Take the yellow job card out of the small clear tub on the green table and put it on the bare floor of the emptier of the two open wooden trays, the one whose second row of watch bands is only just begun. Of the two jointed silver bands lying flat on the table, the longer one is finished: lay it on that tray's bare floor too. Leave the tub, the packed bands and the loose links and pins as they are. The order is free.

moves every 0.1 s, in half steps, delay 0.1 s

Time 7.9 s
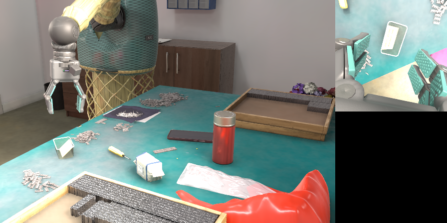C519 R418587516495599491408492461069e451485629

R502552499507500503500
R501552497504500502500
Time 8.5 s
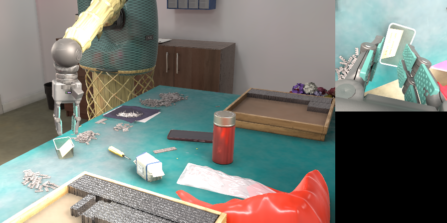C519 R418602514492600496408491461035e452498624

R501508502
hold
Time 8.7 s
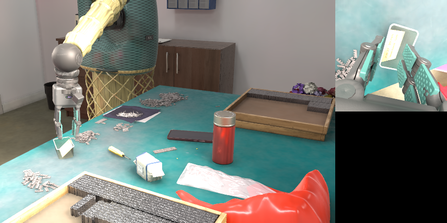C519 R418605514492600496408491461035e451499623

hold
hold
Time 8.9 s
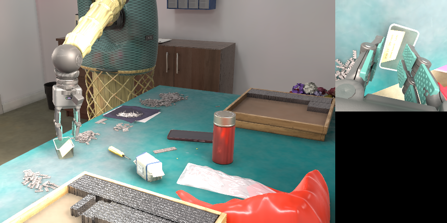C519 R418605514492600496408491461035e451499623

R500512500
R500526500500498500500
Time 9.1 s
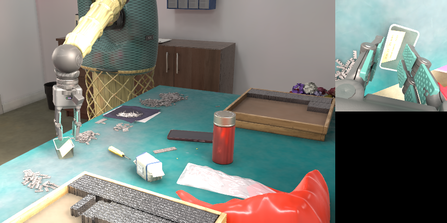C519 R418605514492600496408491461035e451499623

R500536500
R500536500
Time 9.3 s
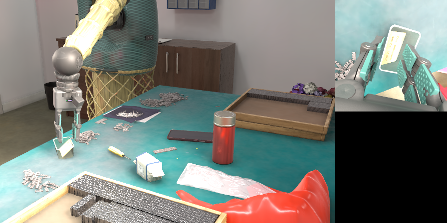C519 R418608514492600496409491460035e451501623

R498530501
R498522501
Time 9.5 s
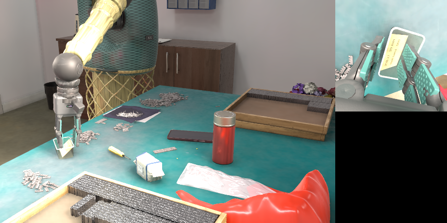C519 R418612514492600496409491460035e451504622

R498518501
R500512500500500500493
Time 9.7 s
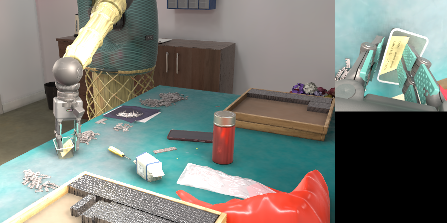C519 R417615514492600496409491460035e451506621

hold
R502496503502500499486
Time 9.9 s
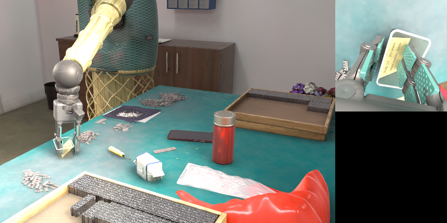C519 R417617514492600496409491460034e451507621

R505494504501500497500
R507494503501500497493
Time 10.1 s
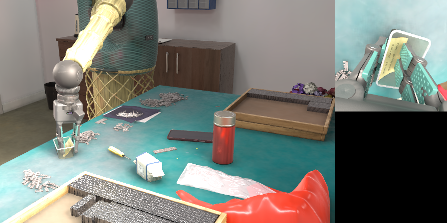C519 R418617514492600497409492460020e450507621

R508494505502500496500
R508494505502500496495
